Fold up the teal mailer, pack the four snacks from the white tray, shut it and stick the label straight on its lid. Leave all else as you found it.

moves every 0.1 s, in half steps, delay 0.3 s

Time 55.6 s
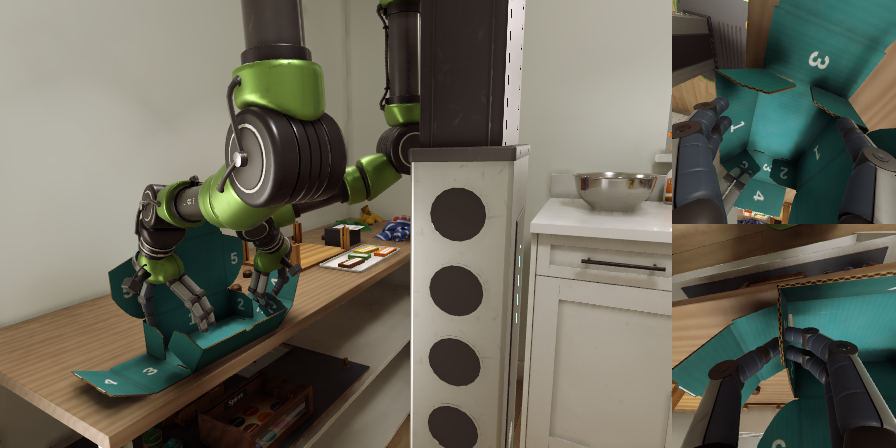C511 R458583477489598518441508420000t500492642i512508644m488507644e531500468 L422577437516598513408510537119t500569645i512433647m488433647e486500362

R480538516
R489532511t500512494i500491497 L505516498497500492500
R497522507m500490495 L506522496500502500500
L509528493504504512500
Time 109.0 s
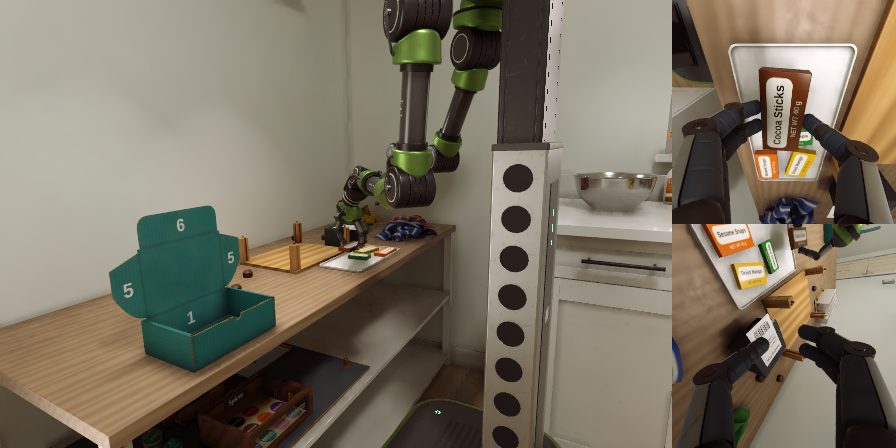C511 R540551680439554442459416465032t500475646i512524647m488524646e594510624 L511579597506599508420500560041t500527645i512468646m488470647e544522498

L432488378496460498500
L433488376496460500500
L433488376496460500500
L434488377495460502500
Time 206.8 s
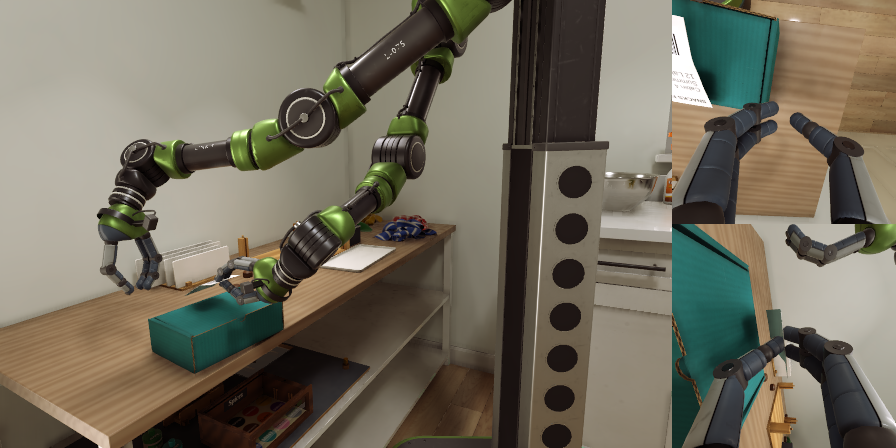C511 R441564456411512543490401507000t500493645i512506646m488506646e538504496 L403559439511599493447500415012t500515646i512486647m488486646e491485443

R513524495481500477500 L574528592521496487500t500497500i500503500m500503500
R512524496479500472500 L581530601521496485500t500496499i500503499m500503499
R507522499475500468500 L583532602524496484500t500492497i500506498m500506498
R504518500475498466500 L579534600524496484500t500499500i500501500m500501500
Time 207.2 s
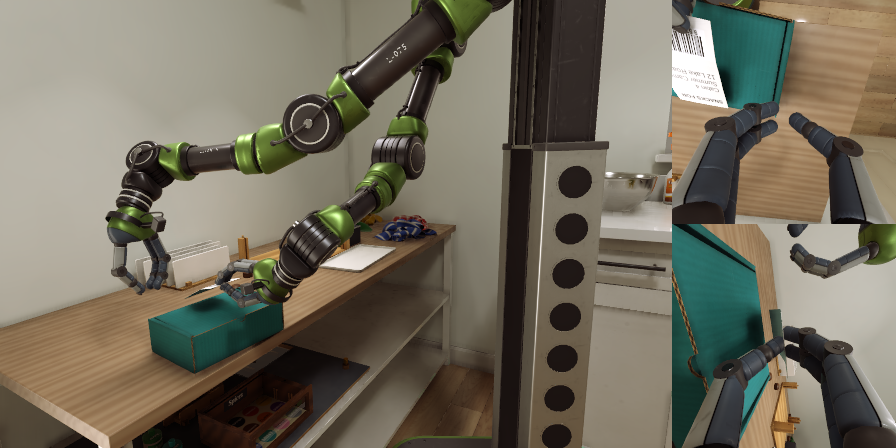C511 R443567455412522542482403513000t500493645i512506646m488506646e538505497 L411562448516599501448509415007t500512645i512488646m488488646e495489445

R503512499480498474500 L571536588521496485500t500496498i500504499m500504499
L560536573519498486500t500503502i500498501m500498501
L543540546t500504502m500498501
L526542522t500504502i500498501
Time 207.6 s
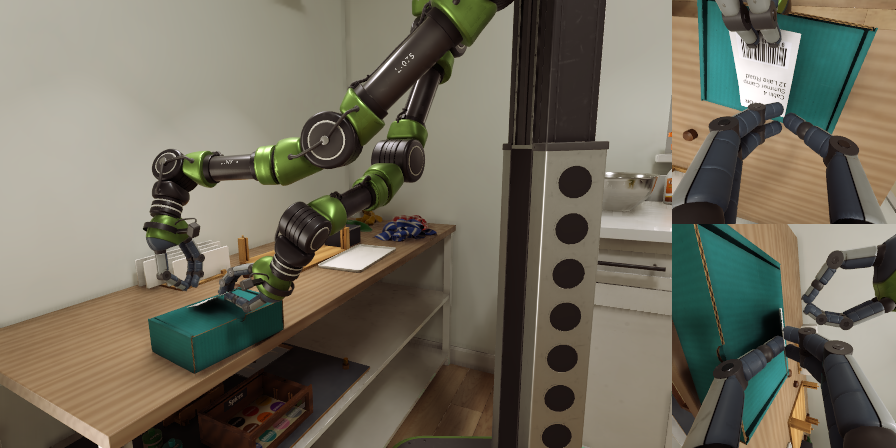C511 R443571454417541537466409525000t500493645i512506646m488506646e538507501 L424568464524596514452524416000t500508643i512491645m488491645e501495448

L513540505
L506534500
L504528500
L504524500
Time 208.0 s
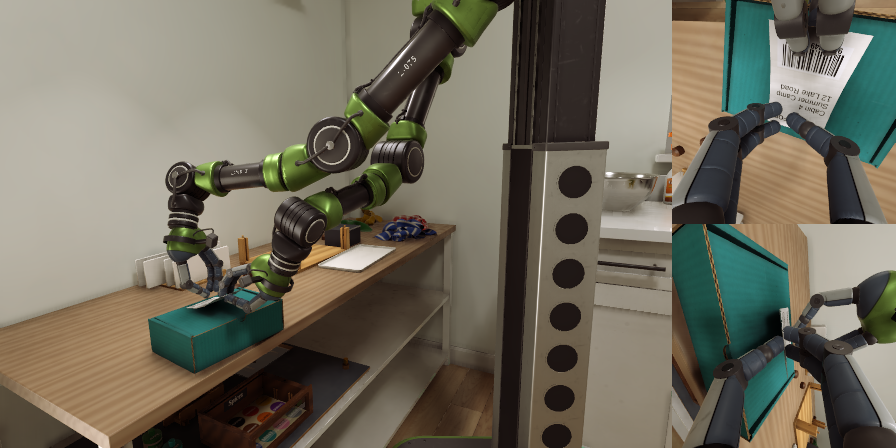C511 R443571454418543537465410526000t500493645i512506646m488506646e538507501 L428575468527595518453529417006t500512645i512489646m488489646e502496449

L504520502
Lt500504502
R502498501 L507516505t500506503
Lt500508504
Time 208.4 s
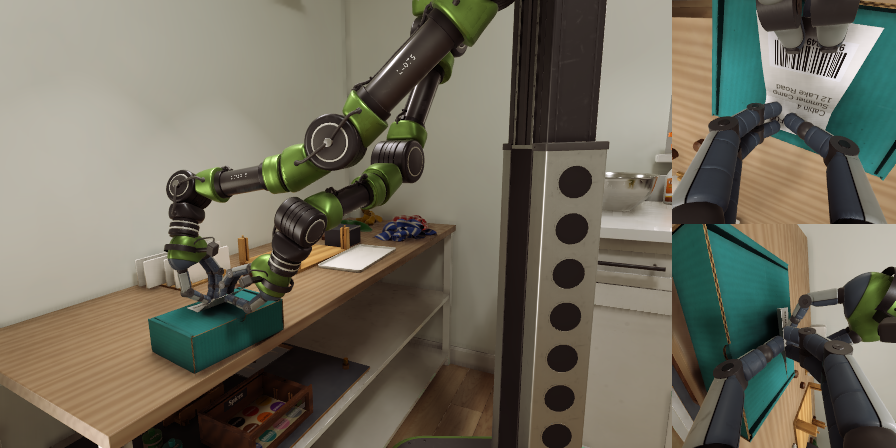C511 R443571454418543537465410526000t500493645i512506646m488506646e537507501 L428577468526595518452529417001t500508643i512489646m488489646e501495449

Lt500510505
Lt500511505
Lt500512506
Lt500513506
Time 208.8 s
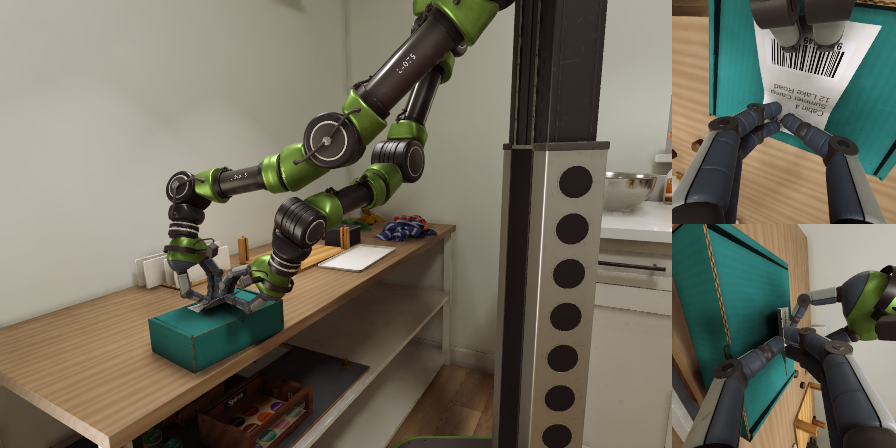C511 R443571454417543537465410526000t500493645i512506646m488506646e537507501 L428577468526595518452528417000t500506642i512489646m488489646e501495449

Rt500504498i500496498m500496498 Lt500514507
Rt500501500i500499500m500499500 Lt500515507
R499498502t500498500i500502500m500502500 Lt500516506
R499498502t500497500i500503500m500503500 Lt500517506
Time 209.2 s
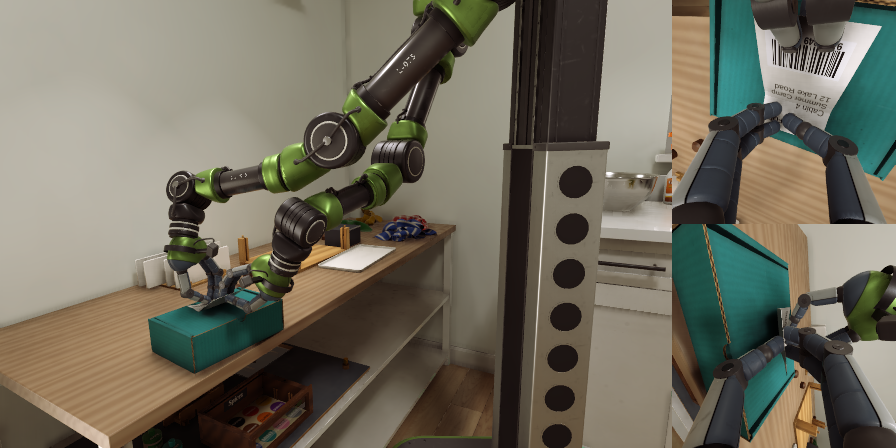C511 R443571454417543537465410526000t500493645i512506646m488506646e537507501 L428577468526595518452528417001t500507643i512489646m488489646e501495449

R499498502t500496500i500504500m500504500 Lt500518506
Rt500493500i500508500m500508500 Lt500519506
Rt500492500
Rt500492500 Lt500520506
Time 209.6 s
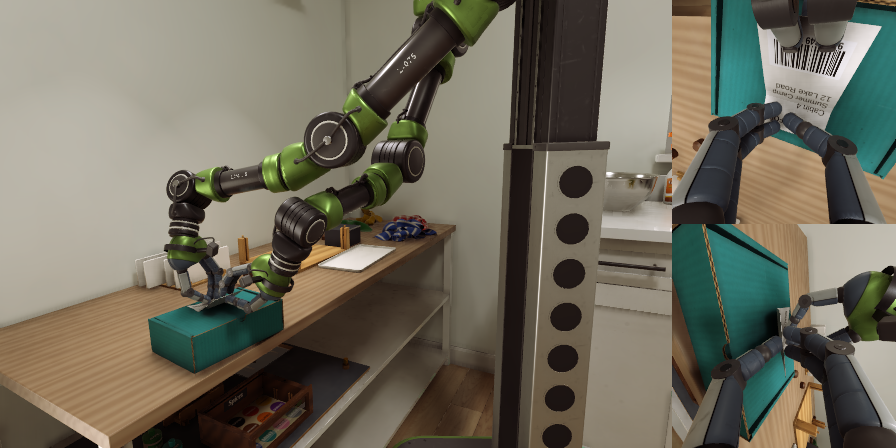C511 R443571454417543537465410526003t500489645i512510647m488509646e537507501 L428576468526595518452528417002t500508644i512489646m488489646e501495449

Lt500521506
Rt500497500
L508518501t500522506
hold
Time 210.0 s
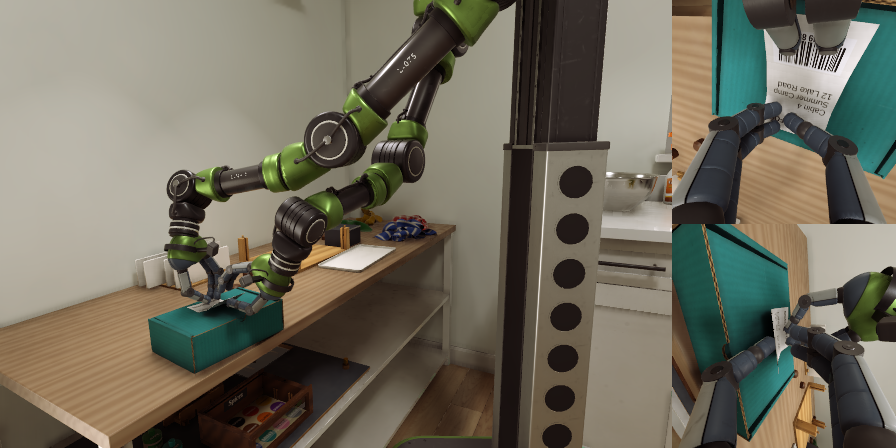C511 R443571454417543537465410526017t500481645i512515646m488515646e537507501 L428576468526595518452529417002t500509644i512489646m488489646e501495449

R499498502t500501500 Lt500523506
R499496502
R502494501t500502500 Lt500524506
R505496498t500502500
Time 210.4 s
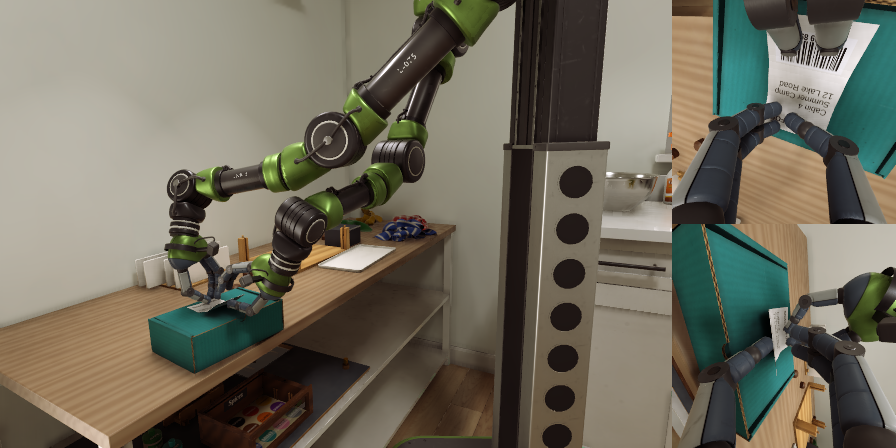C511 R443570454417543537465410526018t500480645i512516647m488515646e537507501 L428576468526595518452529417004t500510645i512489646m488489646e501495449

R507496494t500502500
R509498495t500503500 Lt500525506
R507498494t500504499
R508498492 Lt500525507
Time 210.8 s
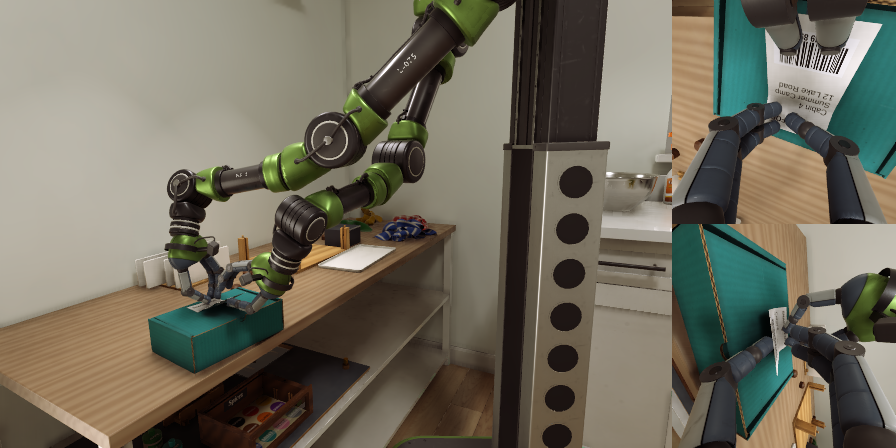C511 R444570454417543537465410526018t500480646i512516647m488515646e538507501 L428576469526595518452529417004t500510645i512489646m488489646e501495449

R508498492t500505498 Lt500526507
R509498493
R510498491t500505498
R510498491t500505498 Lt500526506
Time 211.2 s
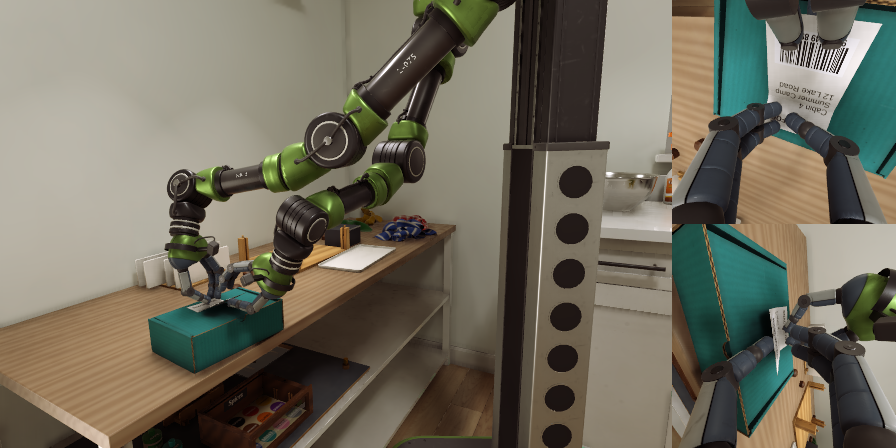C511 R444570454417542537465410526017t500481646i512516647m488515646e538507501 L428576469526595518452529417004t500511645i512489646m488489646e501495449

Rt500506498 Lt500526506
R508496492t500506497
Lt500527506
hold
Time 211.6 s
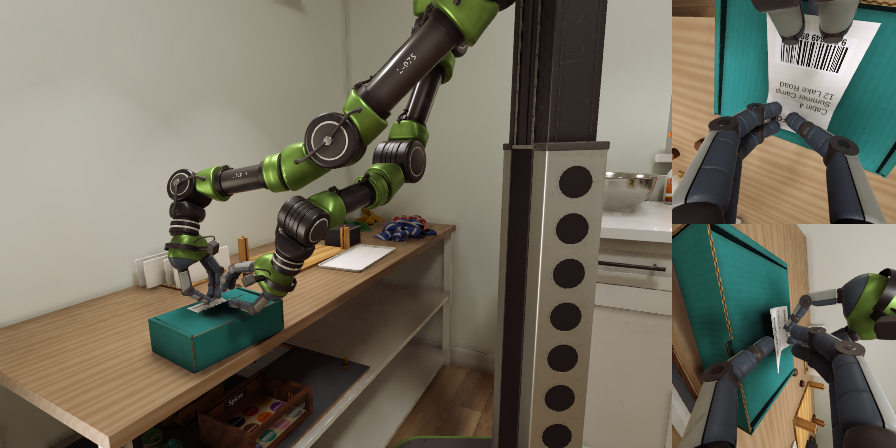C511 R445570454417542537465410526016t500482646i512516647m488515646e538507501 L428576469526595518452529417005t500511645i512489646m488489646e501495449

hold
R506498492
R508498492
R507500494t500499501 Lt500528505
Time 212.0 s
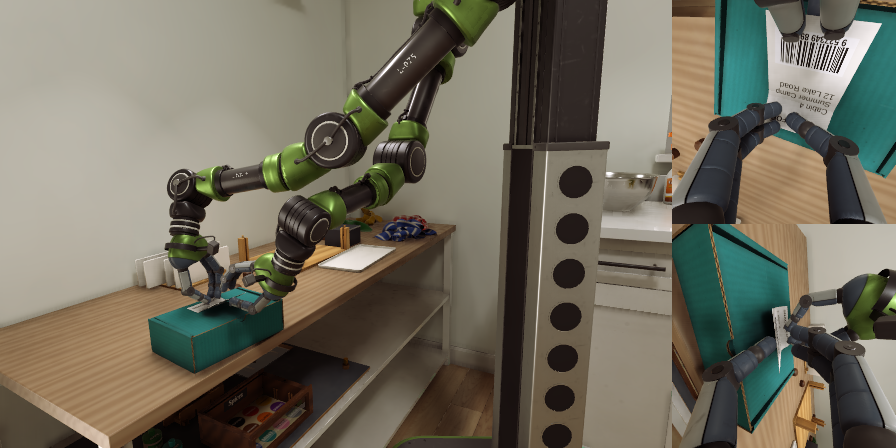C511 R445570454417542537465410526015t500483645i512516647m488515646e538507501 L428576469526595518452529417005t500511645i512489646m488489646e501495449

Rt500497502
R503500497
R503500497
R504500495
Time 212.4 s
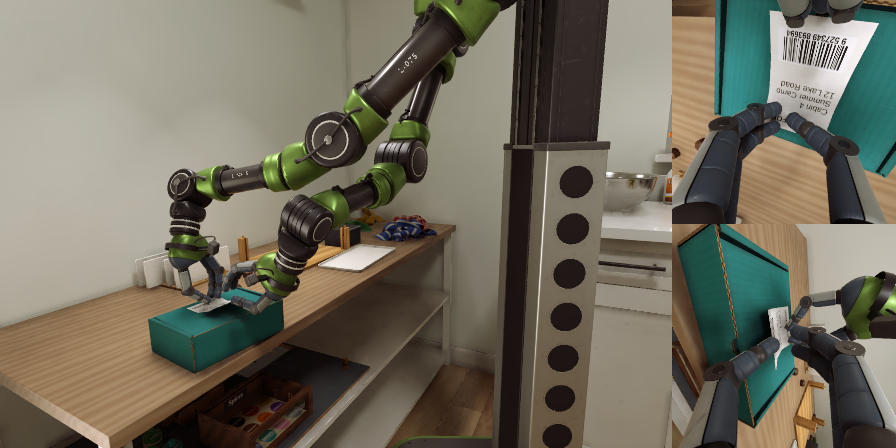C511 R447570452417543537465410526013t500485645i512516647m488515646e539508501 L428576469526595518452529417005t500512645i512489646m488489646e501495450

hold
Lt500528506
hold
hold
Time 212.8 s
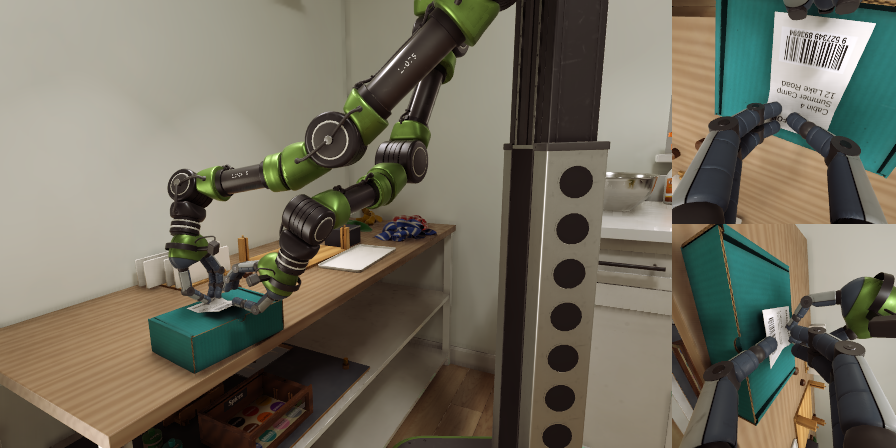C511 R447569452417543537465410526014t500484646i512516647m488515646e539508500 L428576469526595518452529417006t500512645i512489646m488489646e501495450

hold
R498502499
R496504498 Lt500527506
hold
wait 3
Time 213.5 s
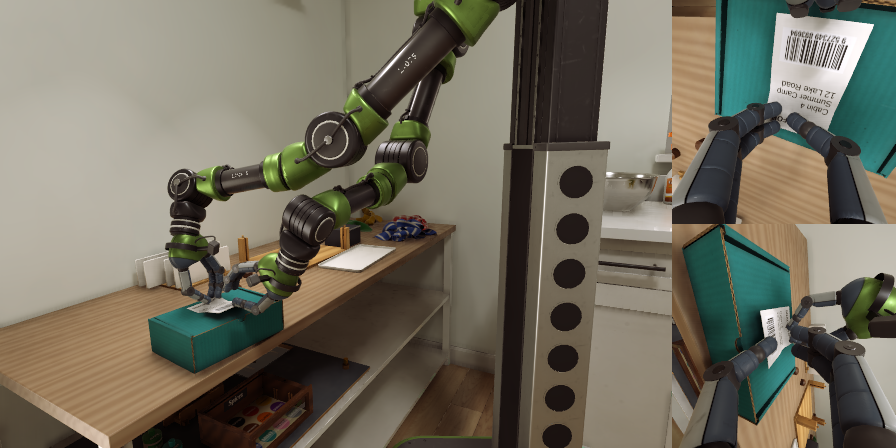C511 R447570451417543537465410526014t500484646i512516647m488515646e539507500 L428576469526595518452529417006t500512645i512489646m488489646e501495450

R528498484t500492500i500507500m500508500
R561496473 L506520496t500532504i500495500m500495500
R589498500 L506504496t500543502i500487500m500487500
R601500542i500503500 L504490495500500500500t500546501i500486500m500487500
R605502581 L503490493494500508500t500541500
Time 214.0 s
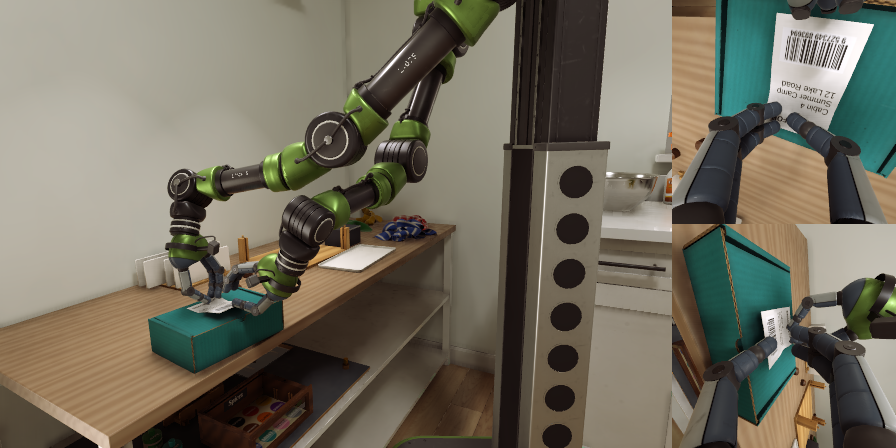C511 R449570450417543537465410526021t500480646i512518647m488518646e541508500 L428576469526595518452529417006t500512645i512489646m488489646e501495450

R607500597 L503500493486500518500t500529499i500495500
R608500599 L503506493483502525500t500516499
R608498599 L501506492481502531500t500505500
R608500599 L499504491481502531500t500496501
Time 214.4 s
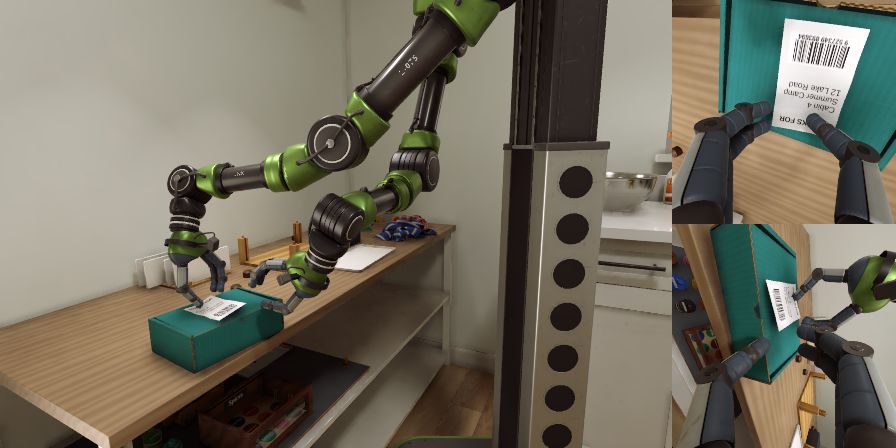C511 R465570456418543537465410526030t500476646i512523647m488523646e554517514 L427574468524596516452526416051t500544647i512476646m488476646e505498449

R608500599 L499502493481502531500t500489501
R608500599 L499512493484502522500t500479500
R601500594 L501522498t500480499
R573500570 L501522498t500484498
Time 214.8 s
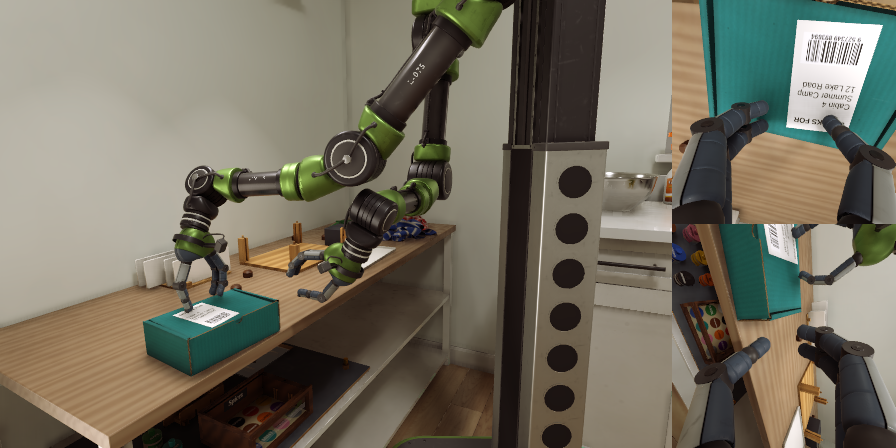C511 R483570472417543536465410526030t500476646i512523647m488523647e567522533 L427575467508600505448508415058t500550647i512475646m488475646e513505450

L500512500
R512500512500502500500 L503498499t500493499
L509486495
L532484476t500495500m500499501
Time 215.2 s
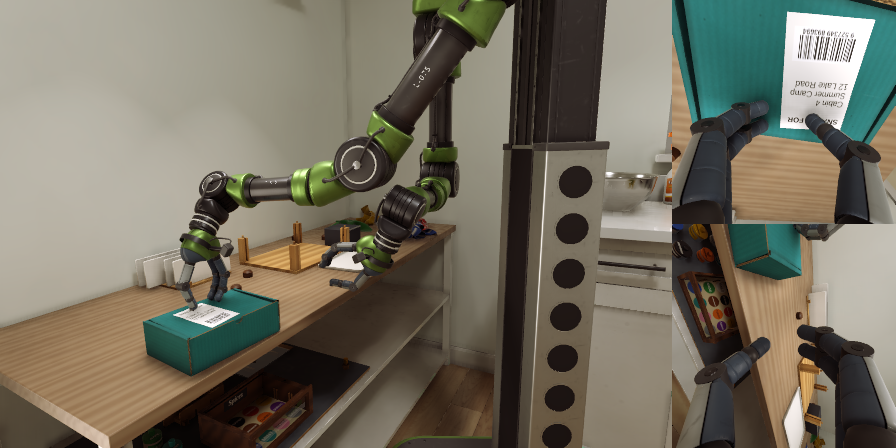C511 R498569486417543536465410526030t500476646i512523647m488523647e575522548 L426577466499600499447499415039t500531646i512475646m488475646e515506450

L556488459t500499500
L556506460t500501500
L536520476
L514520493
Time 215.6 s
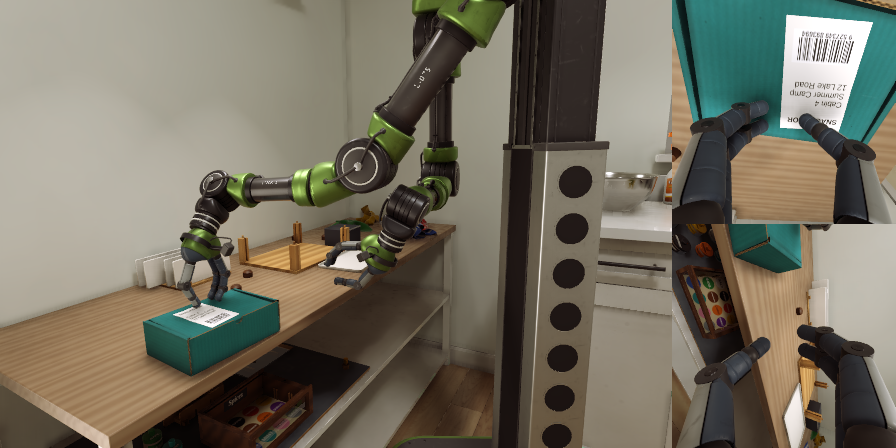C511 R498570487418543537465410526030t500476646i512523647m488523647e575522549 L428575464500600500447500415032t500524645i512475646m488475647e520509448

L503512499
R499502502 L500496500
L506484496
L529482477
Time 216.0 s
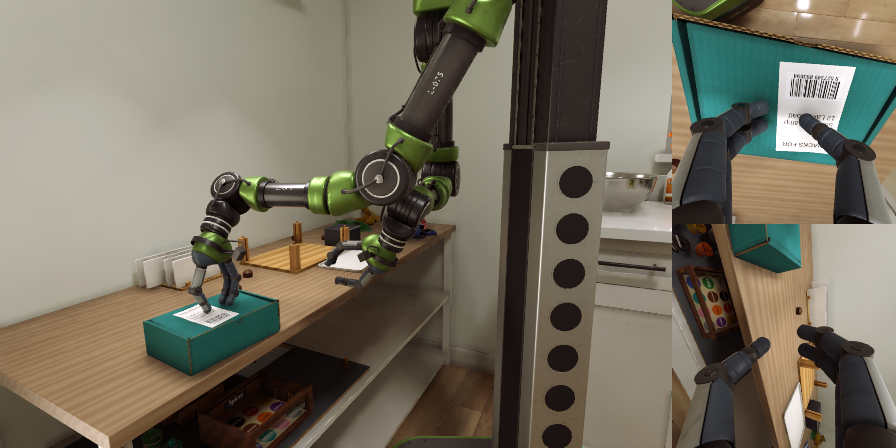C511 R499569487418543537465410526030t500476646i512523647m488523647e575522548 L434577460500600500447500415034t500526645i512475646m488475647e524512445

L554488460
L556506460
L537520474
L513520490
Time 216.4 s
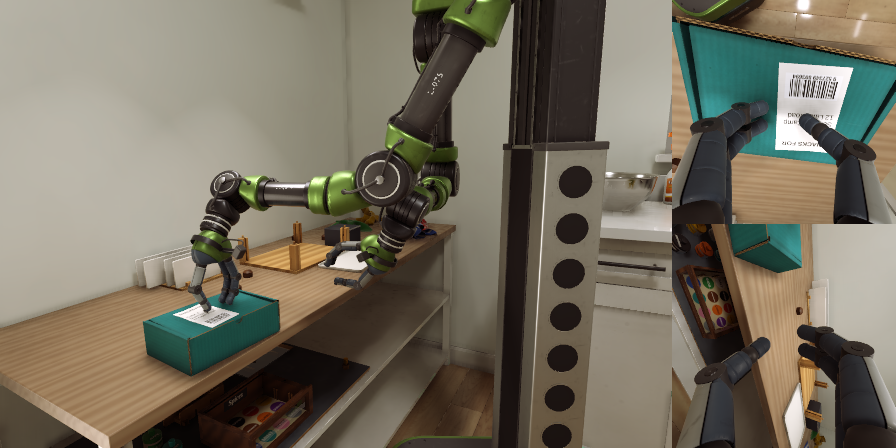C511 R498570487418543537465410526030t500476646i512523647m488523647e575522549 L437575458500600500447500415034t500526645i512475646m488475647e528514443

L503512499
L499494502
L500476500t500505500i500496500m500496500
L495444496t500513500i500489500m500488500
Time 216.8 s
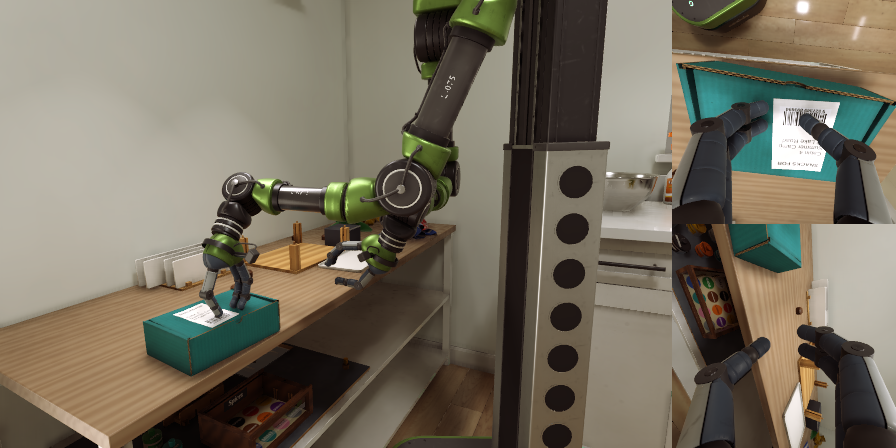C511 R499570487418543537465410526030t500476646i512523647m488523647e575522548 L442577454500600500447500415034t500526645i512475646m488474647e532516441

L490414487t500511500m500489500
L475410461m500493500
L461422434
L448438411
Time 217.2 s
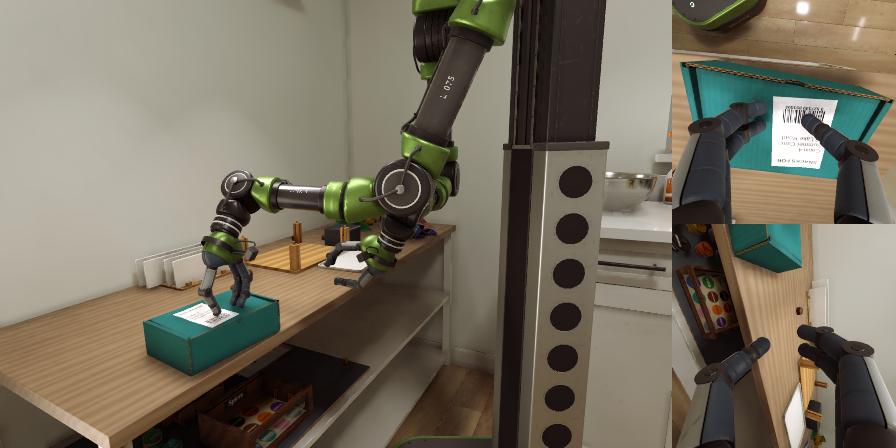C511 R498570487418543537465410526030t500476646i512523647m488523647e575522548 L441573454500600500447500415047t500533645i512469646m488468647e532516441

L443444403
L442446400
L444448405
L461462432
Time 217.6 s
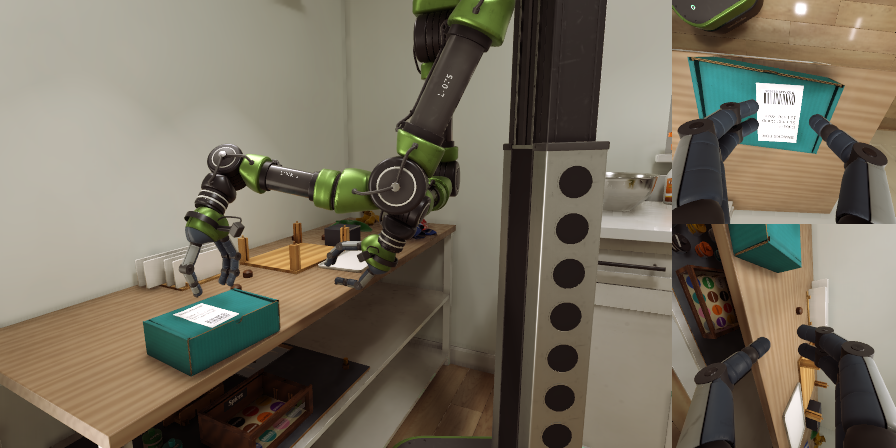C511 R499570487418543537465410526030t500476646i512523647m488523647e575522549 L434560444500600500447500415056t500537645i512464646m488464647e526514438

L481478464
hold
hold
hold
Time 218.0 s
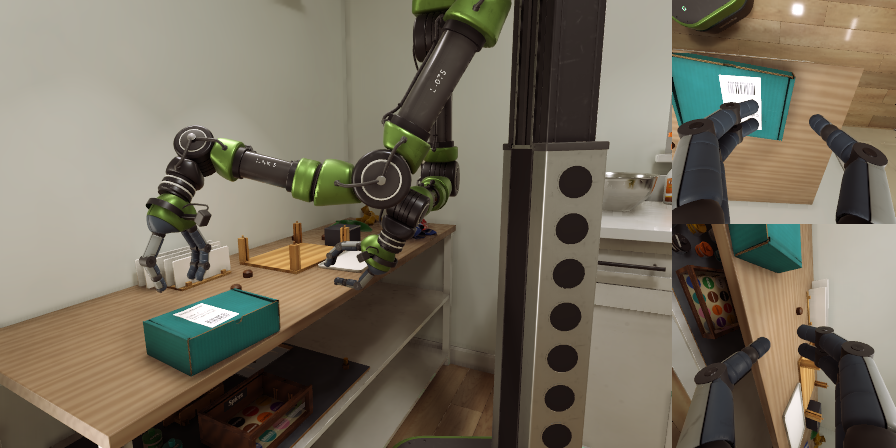C511 R498570487418543537465410526030t500476646i512523647m488523647e575522549 L426553430500600500447501415056t500537645i512464646m488464647e519511435

hold
hold
R504498500
L501500503
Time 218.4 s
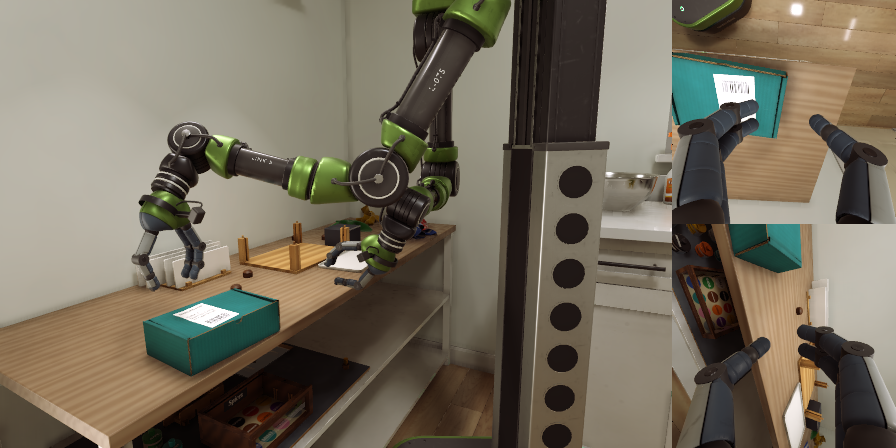C511 R498570487418543537465410526030t500476646i512523647m488523647e575522549 L425552429500600500447500415056t500537645i512464646m488464647e519511435

hold
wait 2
R460516507500486494500t500505500i500496500m500496500 L499520528t500496500i500504500m500504500
R418532514503474488500i500495500m500495500 L497540555t500489500i500511500m500511500
R386544519502464484500t500505500i500495500 L495558578500498500500t500496500i500503500m500503500
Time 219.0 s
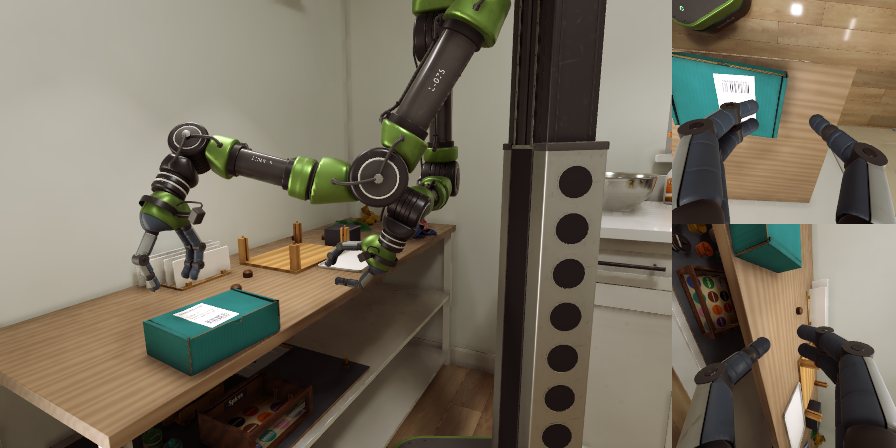C511 R499570487418543537465410526030t500476646i512523647m488523647e575522549 L425552429500600500447500415056t500537645i512464646m488464647e519511435

R374548521503460482500t500505500i500495500m500495500 L494564586t500498500i500502500m500503500
R372548522501458481500t500504500i500495500m500495500 L493566588t500499500i500501500m500502500
R370548521502456479500t500503499i500498500m500498500 L493564588t500492499i500506499m500507499
R370548519502458479500t500502500i500498500m500498500 L494564586502498501500t500497500i500503500m500504500
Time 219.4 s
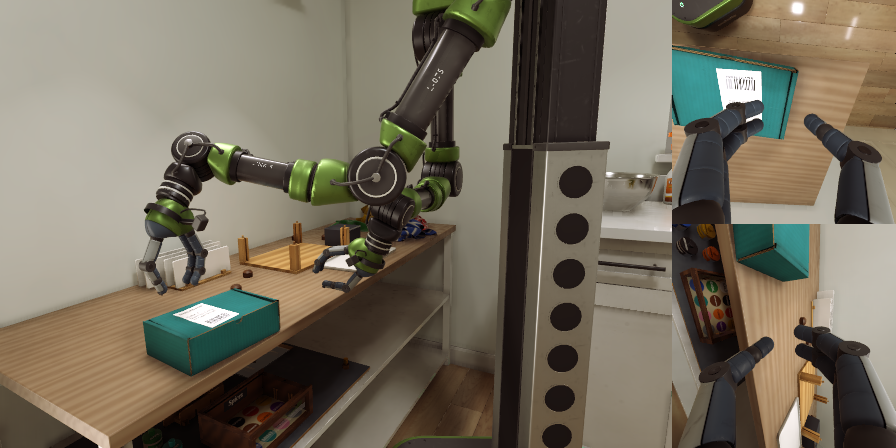C511 R486575489416548527456412520020t500481646i512518647m488519646e576522546 L424559438500600500447500415043t500531645i512470646m488470647e518510439

R373546518503458482500t500504499i500498499m500498499 L496560581t500497500i500502500m500503500
R391538513502466486500t500499500i500499500m500499500 L498544558t500492498i500507499m500507498
R413528505503472488500t500499500 Lt500499500i500501500m500502500
R442516493 L502506512t500495499i500504499m500505499
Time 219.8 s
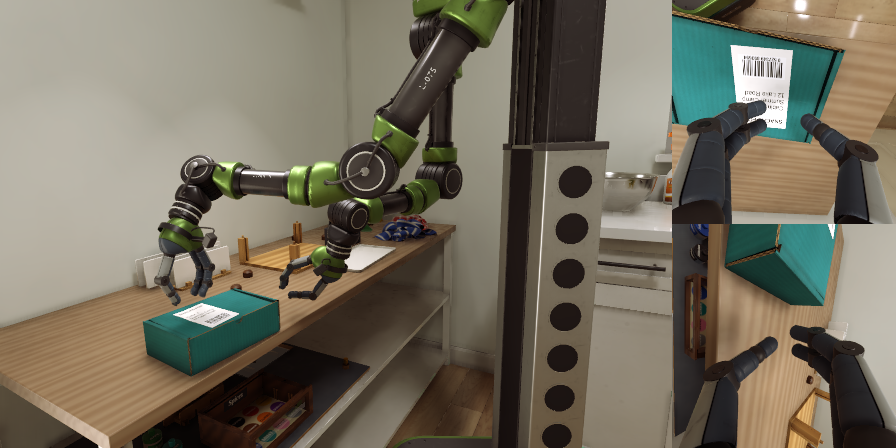C511 R465583492419558507443418506013t500485645i512515647m488515647e567523538 L423570452500600500448500414036t500527645i512473646m488474647e515507445

R465506485502492496500 Lt500504501i500498501m500497501
R485500485 Lt500503501i500499501
hold
hold
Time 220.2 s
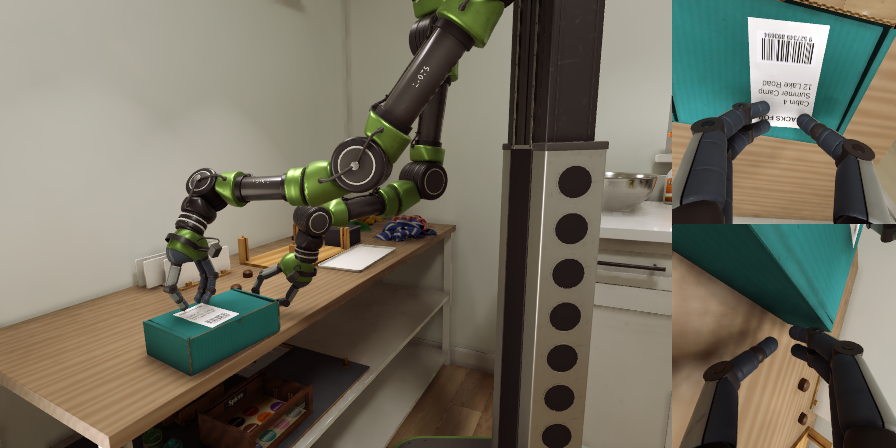C511 R450588492422563496438422497013t500485645i512514647m488515646e557521533 L423574458500600500449500414028t500523644i512477646m488478646e514506447

hold
hold
hold
hold
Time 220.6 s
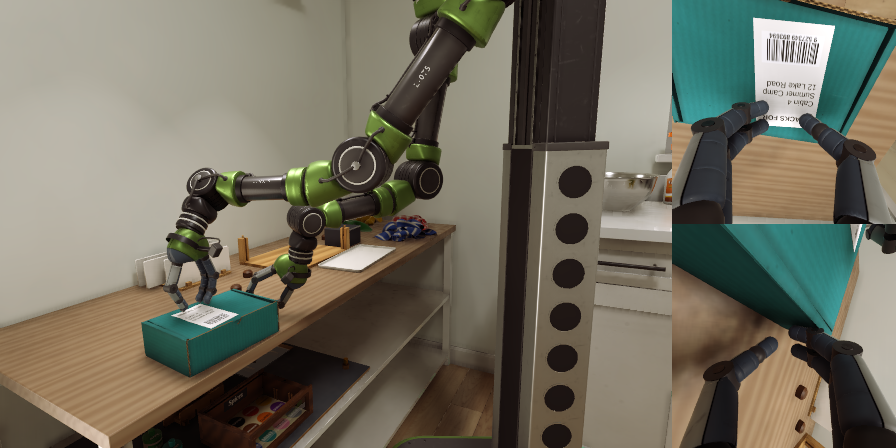C511 R449588491422563496437422496012t500485645i512513646m488515646e556521532 L423574458500600501449501414034t500526645i512475647m488476647e514506447

Ri500501500 L501498498
hold
hold
Ri500502501 L503498499
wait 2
Lt500499500i500501500m500501500
L499504493t500498500i500502500m500502500
L496512488500498500500t500493499i500506499m500505499
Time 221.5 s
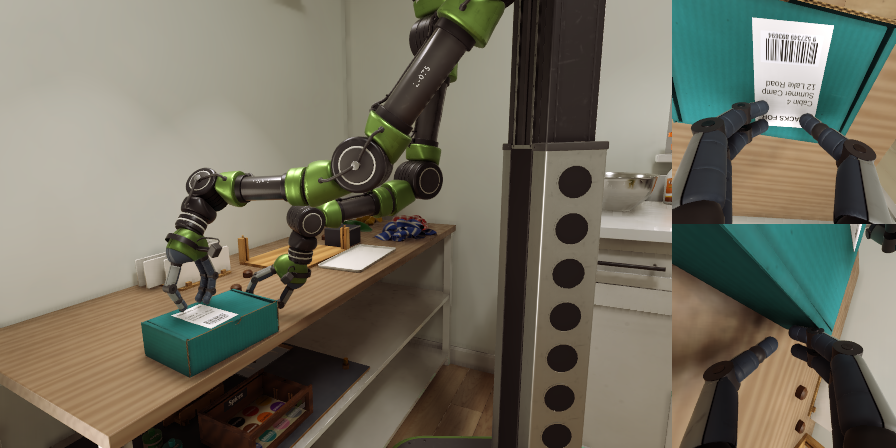C511 R449588491422563496437422496013t500485645i512514647m488515646e556521532 L423574457500600501449501414034t500526645i512475647m488475647e514506446

L496522488t500498500i500502500m500502500
L499528493t500493498i500506499m500506499
L503522499499502502500t500502500i500499500m500499500
L504516502t500502501m500499501
Ri500500499 L505516504498506499500t500504502
